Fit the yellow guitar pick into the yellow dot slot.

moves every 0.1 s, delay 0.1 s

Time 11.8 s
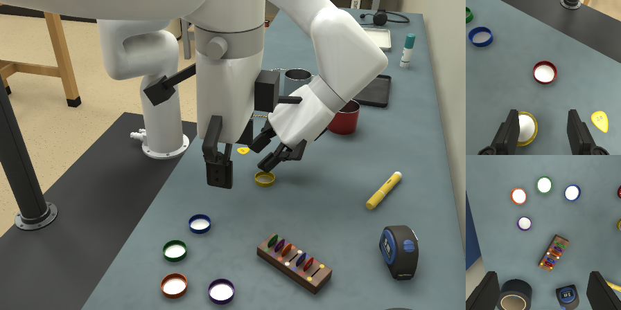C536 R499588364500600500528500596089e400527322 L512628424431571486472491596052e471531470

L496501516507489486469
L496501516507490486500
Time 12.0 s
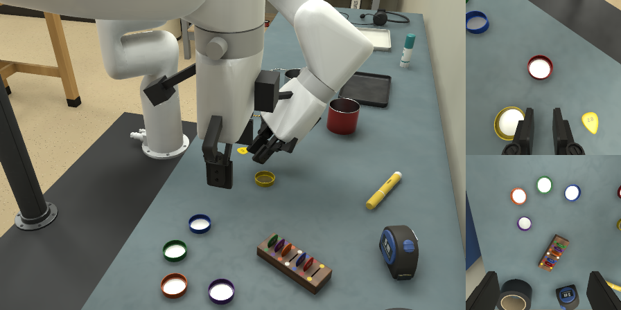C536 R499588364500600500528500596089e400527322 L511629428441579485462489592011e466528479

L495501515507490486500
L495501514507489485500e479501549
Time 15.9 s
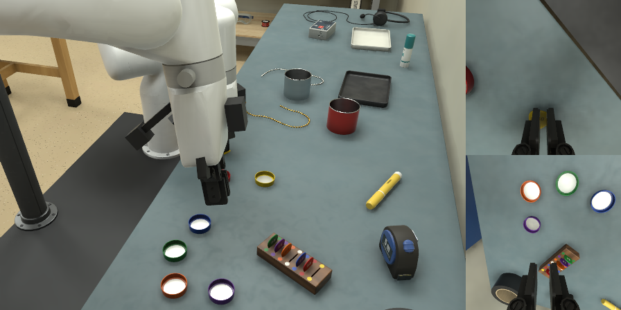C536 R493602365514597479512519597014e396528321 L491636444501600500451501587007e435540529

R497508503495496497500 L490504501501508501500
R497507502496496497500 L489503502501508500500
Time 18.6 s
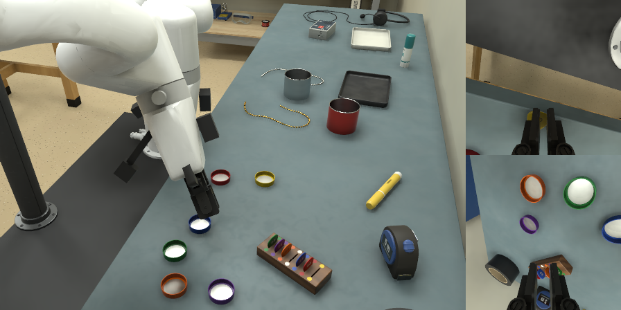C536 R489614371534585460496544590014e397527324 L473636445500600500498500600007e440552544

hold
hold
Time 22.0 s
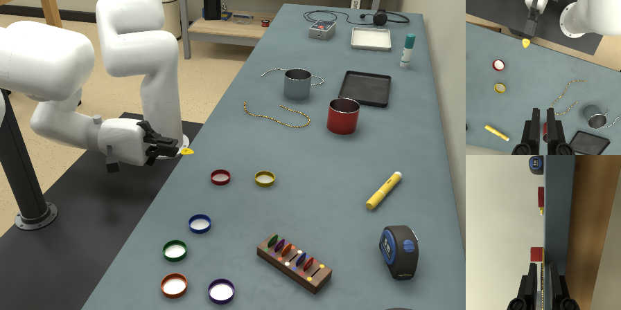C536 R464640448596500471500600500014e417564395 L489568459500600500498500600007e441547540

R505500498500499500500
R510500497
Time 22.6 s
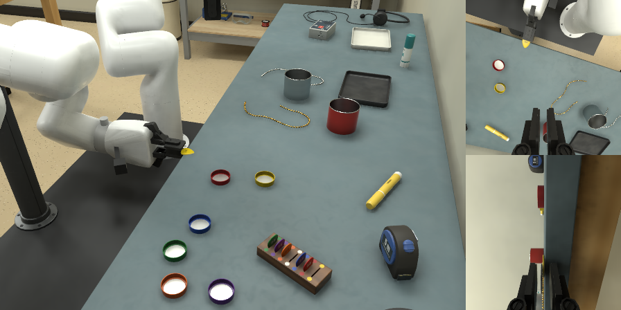C536 R468640446596500472500600500014e418562394 L489568459500600500498500600007e441547540

hold
R500500500500500500486
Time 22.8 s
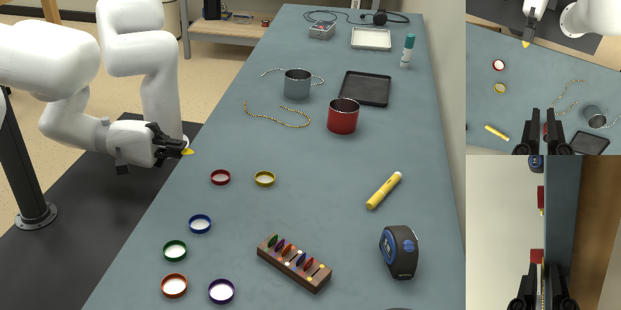C536 R469640446596500472500600500014e419562394 L489568459500600500498500600007e441547540

R500500500
hold
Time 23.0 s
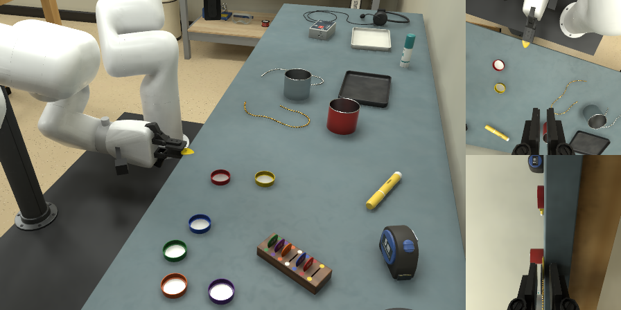C536 R469640446596500472500600500009e419562394 L489568459500600500498500600007e441547540

hold
hold
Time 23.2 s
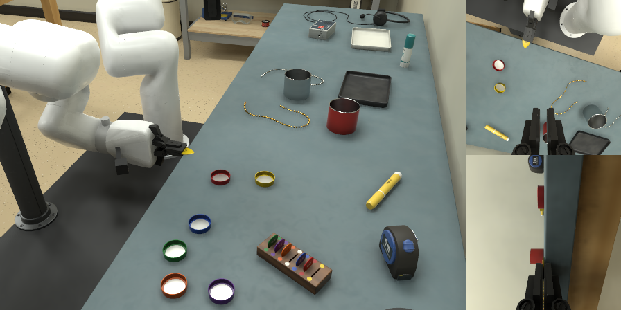C536 R469640446596500472500600500001e419562394 L489568459500600500498500600007e441547540

hold
R499493501
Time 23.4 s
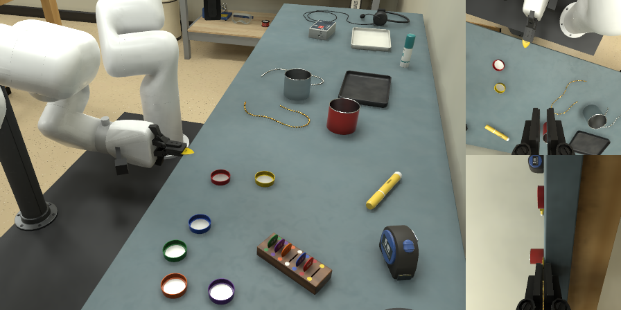C536 R469640446596500472500600500001e419562394 L489568459500600500498500600007e441547540

R499484499501500501500
R507474491503500504500
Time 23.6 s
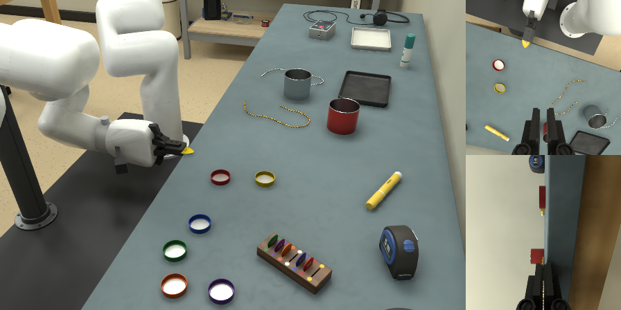C536 R468638446596500472500600500001e418562394 L489568459500600500498500600007e441547540

R517471479504501507500
R520472464506501509500
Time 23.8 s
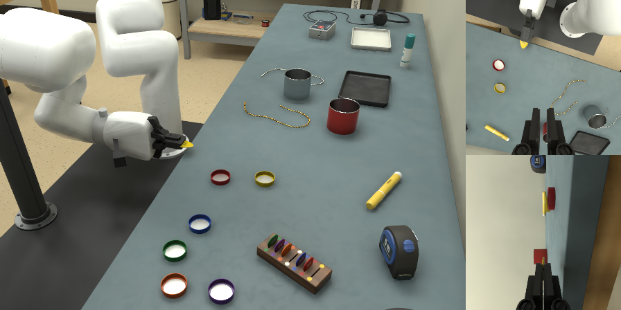C536 R470633444596503473497600502001e419557390 L489568459500600500498500600007e441547540

R512476455506501511500
R507479451507501512500
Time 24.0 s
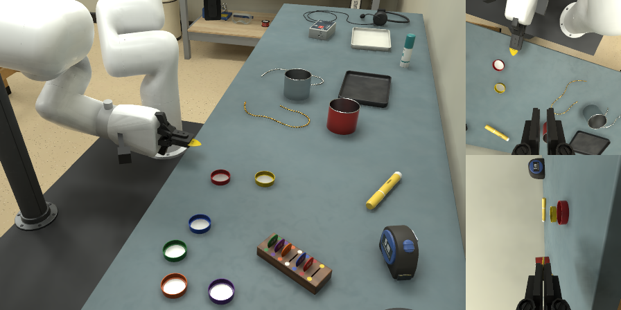C536 R474627436595511472491599506001e421548382 L489568459500600500498500600007e441548541

R511482451508502513500
R517484452509503514500
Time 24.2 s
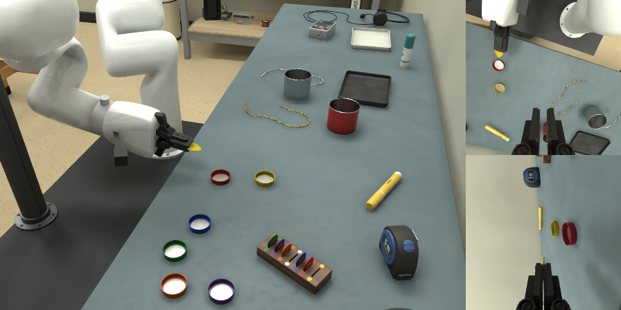C536 R475623426594520473483598511001e420539370 L489568459500600500498500600007e441548541

R522484454509503516500
R527485457510503517500
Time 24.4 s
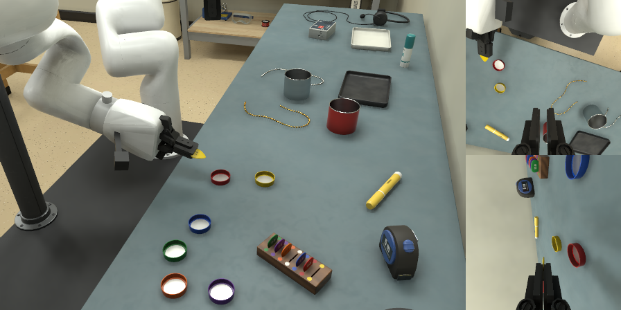C536 R479620417591530473474595517001e416532358 L489568459500600500498500600007e441548541

R528487459510503518500
R529490461510503518500
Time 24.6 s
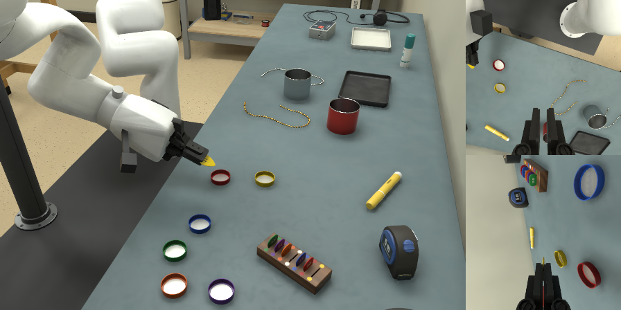C536 R484617408586542473463590524001e411528345 L489568459500600500498500600007e441548541

R530491462511503519500
R531493463511504519500
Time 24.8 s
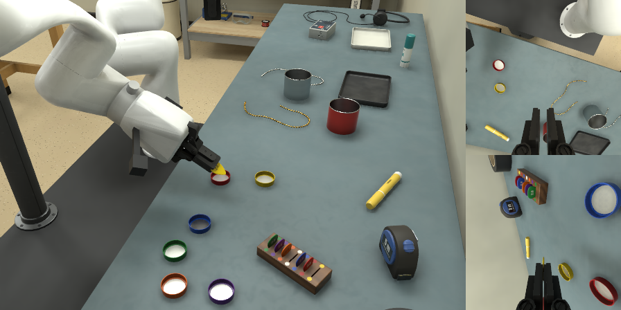C536 R489616402582552474456585529001e405526336 L489568459500600500498500600007e441548541

R531494465510504518500
R531497466509504518500
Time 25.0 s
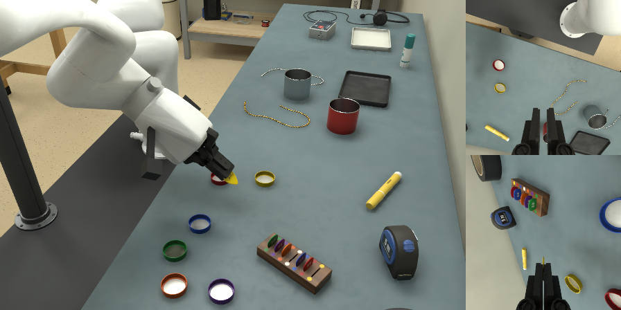C536 R496614393571566477444573538001e400527330 L489568459500600500498500600007e441548541

R530498467509504517500
R525499473508504514500
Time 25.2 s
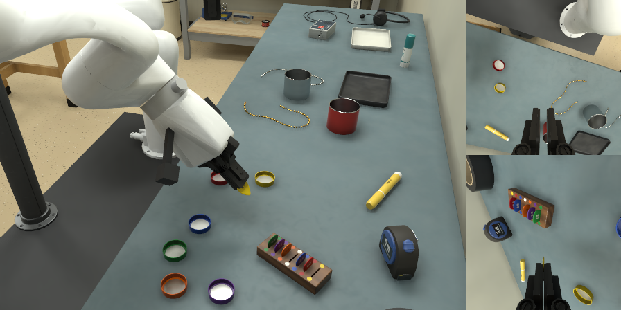C536 R501614388564574478438566542001e400527327 L489568459500600500498500600007e441548540

R519501480506503511500
R516500484505503509500e513500494
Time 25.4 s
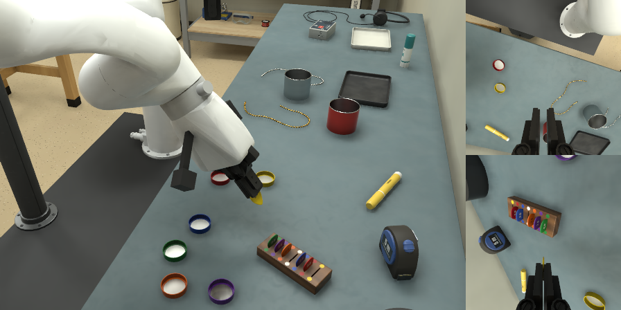C536 R507613381553582482432555549001e401527326 L489568459500600500498500600007e441548540

R516499484504503508500e522501481
R515499484504503508500e531504469
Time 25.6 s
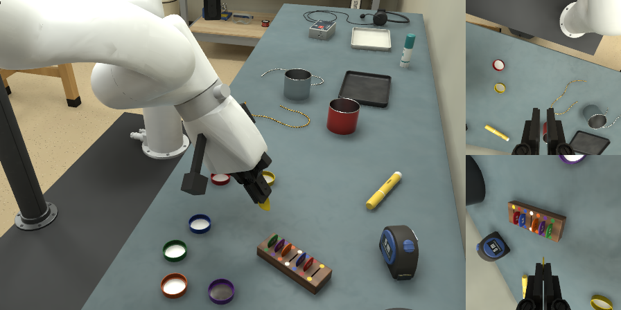C536 R509613379549585483430550551001e403527326 L489568459500600500498500600007e441547540

R515500484504502509500e536508463
R515502483504503510500e538512462
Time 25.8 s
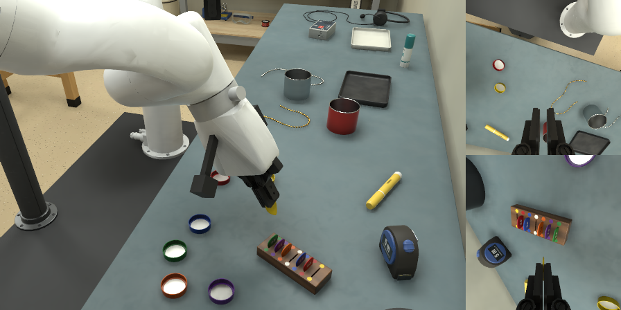C536 R512613376545588484429546553001e409527320 L489568459500600500498500600007e441548540

R516503483504503510500e540517461
R521502479505504513500e551530452
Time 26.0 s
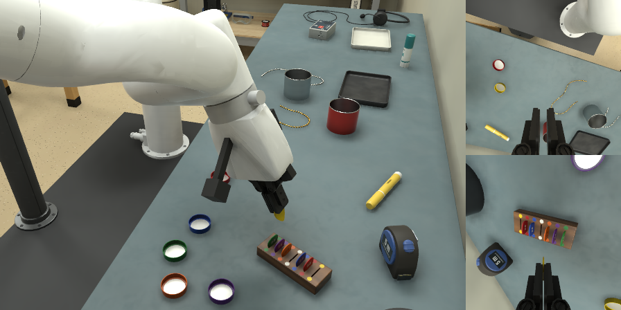C536 R516613372536592487427537557001e416529312 L489568459500600500498500600007e441548541

R527501474506505516500e562546446
R531504470507506519500e568561450
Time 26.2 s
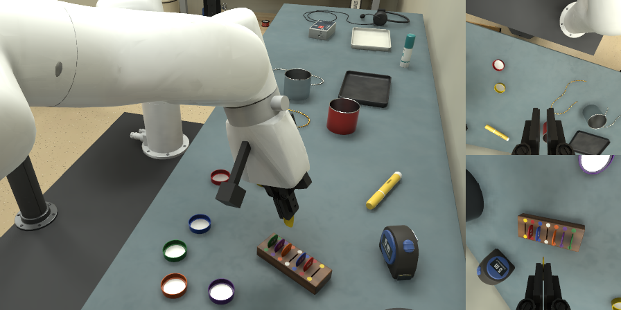C536 R521613368528595490425529560001e426534303 L489568459500600500498500600007e441548541

R527507473506506518500e563566464
R518515482504505516500e547554483
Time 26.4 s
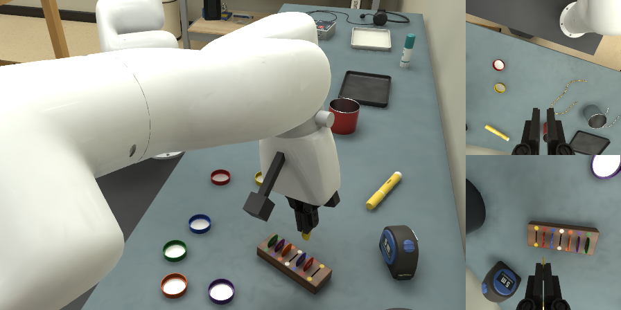C536 R527614362514599494425515564001e439547292 L489568459500600500498500600007e441548541

R509521490503505514500e532536496
R503515498502503509500e516518501
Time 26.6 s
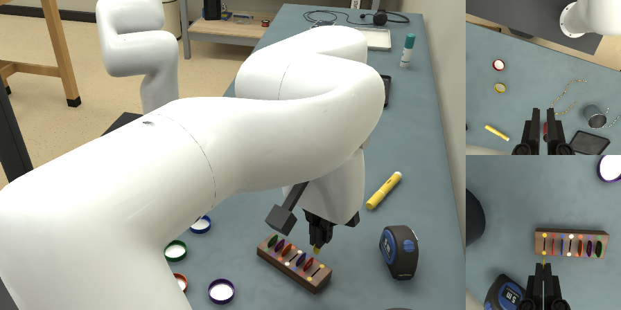C536 R530618358503600496426504567001e450559288 L489568459500600500498500600007e441548541

R502504499
hold
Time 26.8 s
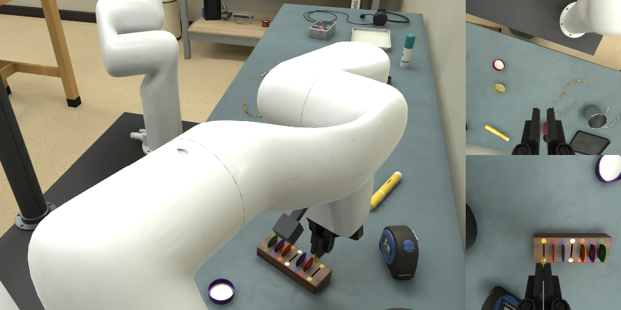C536 R531620358497600498427500569001e454563288 L489568459500600500498500600007e441547540

hold
hold
hold
